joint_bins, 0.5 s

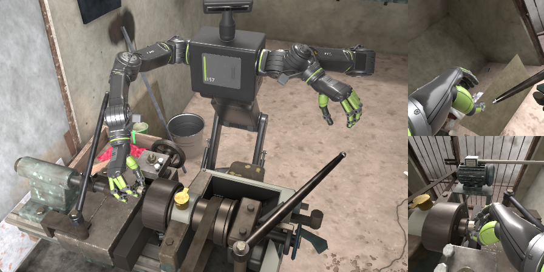R joints 106 14 -113 45 -63 38 -134, 736 -44 1130, 9 59 -80, 99 -14 1, 6, tips 15 36 124, 20 71 126, 5 42 112, -12 92 122, -27 91 109. L joints 139 65 -108 110 51 -116 82, 441 468 1274, 18 38 -91, -40 -81 -42, 47, tips 15 -16 124, 21 -77 125, 3 -78 125, -12 -79 122, -27 -80 109. Torso joints 439. Camera 1326 412 1940, -70 -29 -66, -35 94 -4

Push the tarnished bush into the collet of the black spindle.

124 120 125 120 125 128 130 0 128 128 128 128 128 128 128 128 128 128 128 128 128 128 128 128 128 128 128 128 128 128 124 128 128 128 128 128 128 128 128 128 128 128 128 128 128 128 128
